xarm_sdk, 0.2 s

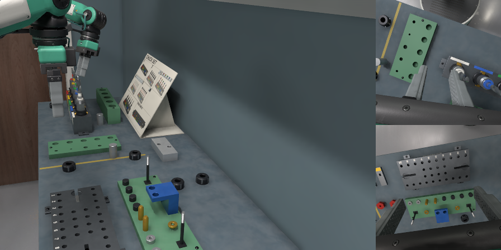R 461 -425 333, 0 0 -100, 0 100 0, 110. L 576 143 256, -31 -17 -94, -17 98 -12, 36. Base. Camera 436 -1146 568, 39 84 -38, 91 -40 6
right.set_servo_cartesian([460.7, -425.4, 333.5, 180.0, 0.2, 180.0])
right.set_gripper_position(850)
left.set_servo_cartesian([576.3, 143.3, 255.8, -172.6, -19.4, -172.7])
left.set_gripper_position(276)
base.move(0.0, 0.0, 0.0)

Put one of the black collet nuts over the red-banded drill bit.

right.set_servo_cartesian([460.8, -425.3, 333.4, 180.0, 0.2, 180.0])
left.set_servo_cartesian([564.5, 118.1, 250.5, -174.5, -11.5, -175.8])
base.move(0.0, 0.1, 0.0)
